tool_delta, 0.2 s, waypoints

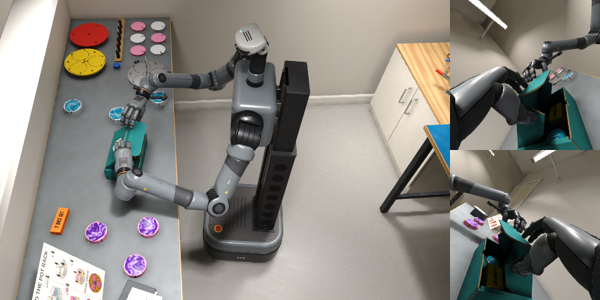R -328 1401 1218, -26 69 -67, -19 -72 -67, 63, tips 16 7 124, 27 86 125, 6 86 125, -16 86 121. L -335 1402 1060, -21 69 69, 13 72 -68, 58, tips 16 -10 124, 27 -87 125, 6 -83 124, -16 -80 121. Base. Camera 2408, 4 79 62, 100 -5 0

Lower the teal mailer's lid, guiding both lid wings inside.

R510490507496492492497t502503500i500498500m500500500r500500500 L509511506503492508499t501500500i500503500m500499500r500500500 B500500500
